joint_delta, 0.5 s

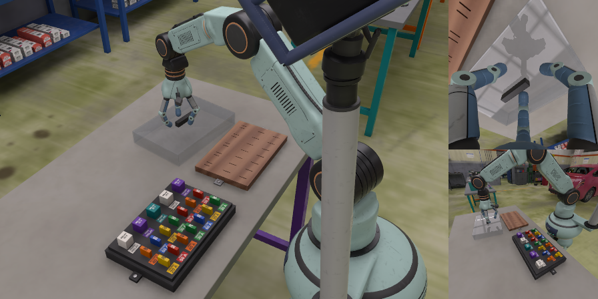R joints 18 38 75 3 61 -29, 554 -179 103, -2 1 -100, 99 17 -2, 56, tips 0 -36 147, 31 18 147, -31 18 147. Torso joints 289. Base. Camera -170 766 904, 40 -68 -62, -86 -51 0

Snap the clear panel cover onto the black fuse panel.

R537588342500567634501t500500500i500500500m500500500 B500500500
